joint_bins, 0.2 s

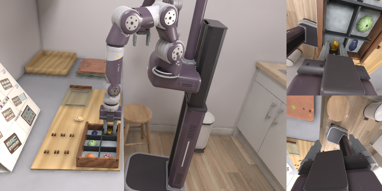R joints 47 5 14 132 0 29 8, 236 -378 1076, 0 0 -100, -83 -56 0, 94. L joints 36 25 60 93 -4 2 67, 278 348 852, -1 0 -100, 99 15 -1, 31. Torso joints 800. Base. Camera 118 1144 1488, 3 -88 -47, -99 -10 12

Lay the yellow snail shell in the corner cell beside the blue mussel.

128 128 127 128 128 128 128 255 128 135 136 115 125 126 131 80 128 128 128 128
